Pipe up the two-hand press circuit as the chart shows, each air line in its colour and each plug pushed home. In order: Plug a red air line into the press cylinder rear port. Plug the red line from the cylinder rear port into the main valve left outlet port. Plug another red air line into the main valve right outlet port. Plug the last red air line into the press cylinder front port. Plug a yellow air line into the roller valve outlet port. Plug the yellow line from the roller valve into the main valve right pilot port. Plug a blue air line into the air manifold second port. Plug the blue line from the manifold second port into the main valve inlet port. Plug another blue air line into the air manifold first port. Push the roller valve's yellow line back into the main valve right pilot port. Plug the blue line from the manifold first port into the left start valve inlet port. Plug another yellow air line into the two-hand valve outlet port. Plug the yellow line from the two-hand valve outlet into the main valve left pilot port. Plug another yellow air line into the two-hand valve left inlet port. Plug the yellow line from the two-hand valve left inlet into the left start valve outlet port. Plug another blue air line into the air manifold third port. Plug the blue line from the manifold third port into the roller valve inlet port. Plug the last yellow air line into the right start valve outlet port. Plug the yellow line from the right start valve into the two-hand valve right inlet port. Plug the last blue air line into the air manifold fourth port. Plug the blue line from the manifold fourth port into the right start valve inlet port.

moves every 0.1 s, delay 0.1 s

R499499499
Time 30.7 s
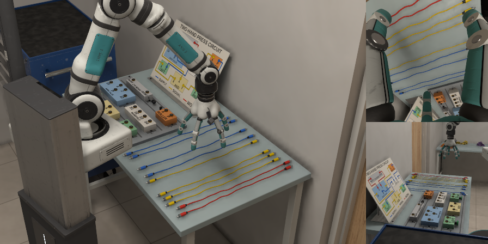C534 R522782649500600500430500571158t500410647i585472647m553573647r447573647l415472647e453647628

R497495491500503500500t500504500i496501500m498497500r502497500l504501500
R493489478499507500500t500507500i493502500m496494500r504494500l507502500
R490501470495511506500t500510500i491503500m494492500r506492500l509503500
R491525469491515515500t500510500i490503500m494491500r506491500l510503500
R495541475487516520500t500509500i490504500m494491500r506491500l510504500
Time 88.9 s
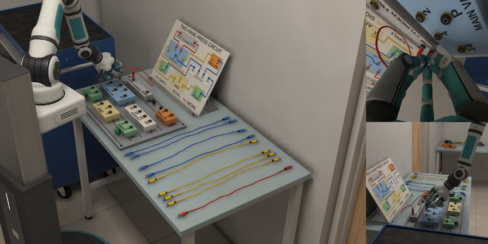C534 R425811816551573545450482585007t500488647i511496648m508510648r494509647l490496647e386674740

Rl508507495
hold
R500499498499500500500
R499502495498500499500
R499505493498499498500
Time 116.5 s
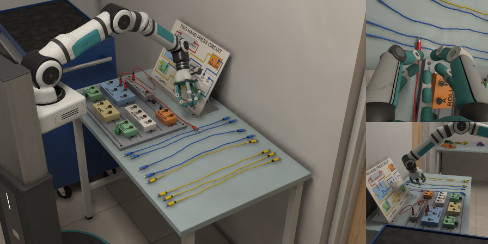C534 R510817751516576437402522501028t500477647i522493646m513518647r487518646l478493647e439711732

R502521497
R500509498
R500501499
hold
hold
R501506493
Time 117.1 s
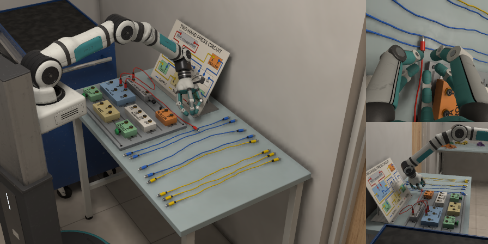C534 R510823750516575436402520500028t500477647i522493646m513518647r487518646l478493647e440717733

R503512486501500500500
R503515483
R503515484501499500500
R502515487
R502513490
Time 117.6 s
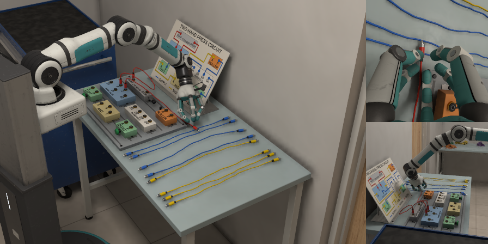C534 R512830744516576437402520499028t500477647i522493646m513518647r487518646l478493647e442719730

R501510493
R499508495r500504502
R498504497r501506502
Rr501506502
Rr501507502
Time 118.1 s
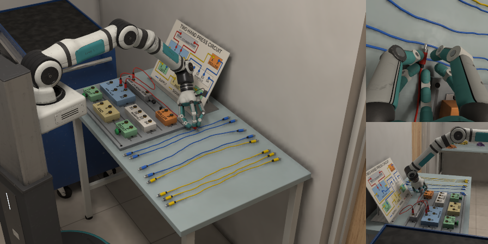C534 R513834742516576437402521500027t500477647i522493646m513518647r487514645l480493646e443721730

Rr501508502l498500501
Rr500509502
Rr500510503
R498501498t500502500i498500500m498498500r502504502l500500501
R499502499t500506500i495502500m496495500r504499501l504501501
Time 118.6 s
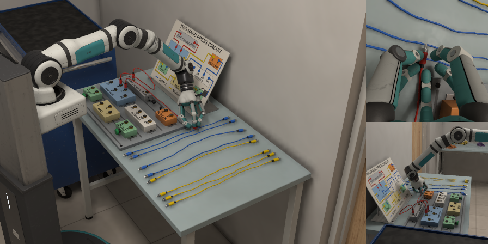C534 R513834742516576437402521500027t500477647i522493646m513518647r487515646l480494646e443721730

R499503501t500509500i492503500m494492500r506495501l507502501
Rt500510500i490503500m497495500l509503501
R499502500t500505500i495501500m497495499l504502500
R499502501t500504500i495501500m497496500r502496500l504503500
R499501501t500504498i495502497m496494497r502495497l505503497
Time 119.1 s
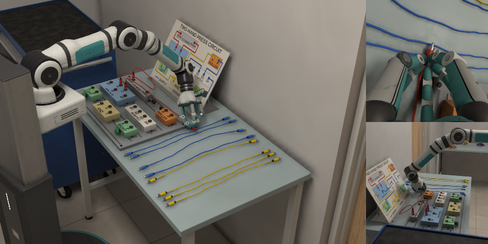C534 R513835743516576437402520499010t500487647i513496647m509511647r494511647l489495647e443723730

R499501501t500507496i492503495m494492495r504492495l508505495
R499502501i491503495m494492494r504492495
Rt500506497m494494496
Rm495494496
hold
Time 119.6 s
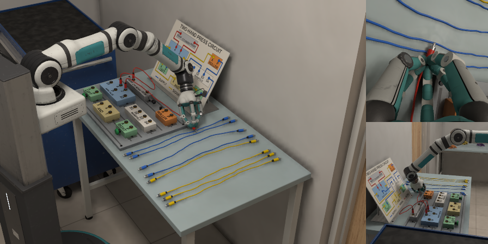C534 R513836744516576437402521499005t500490646i511496646m507508646r494509646l490496646e443724730

R499500499
R499494499
R499485498
R499470498t500499501i501500501m500501501r499500501l499500501
R499465499t500500499i500501500m499500500r500499500l501501500
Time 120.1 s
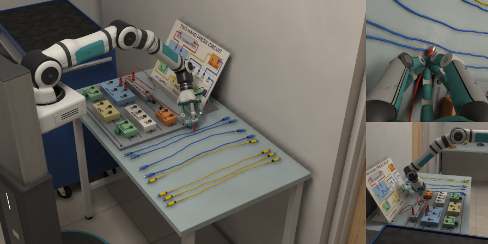C534 R513831743516576437402520499005t500490646i510496646m506508646r494509646l490496646e442718730

R500478499t500505497i493502496m495494496r504493496l507503496
R500493499t500501500i498501500m499499500r501498500l502502500
Rr501497499l502502499
Rl502502499
Rm499499499l503502498
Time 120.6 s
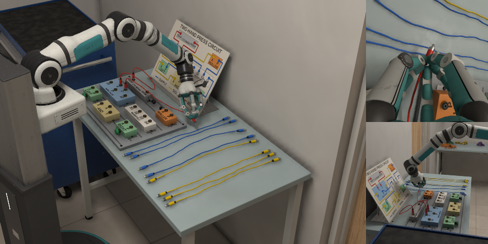C534 R513824743516576437402520499008t500488647i512496648m507510648r493511648l488496648e442713730

Rr501496498l504503498
Rr502496498
R499494499500500499500r502495498
R497477500501501494500l505503497
R494461504502503487500
